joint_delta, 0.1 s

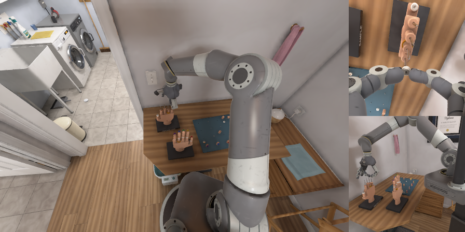R joints -14 41 38 87 -47 70 -1, 534 393 237, 2 1 -100, 77 64 2, 7, tips 0 -17 158, 30 101 174, 0 13 160, -30 105 172. Torso joints 859. Base. Head 20 54. Camera 9 182 879, 55 20 -81, 34 -94 0

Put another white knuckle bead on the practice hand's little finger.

R499504498505500490507493t500503498i500500500m500495497r500506496 B500500500
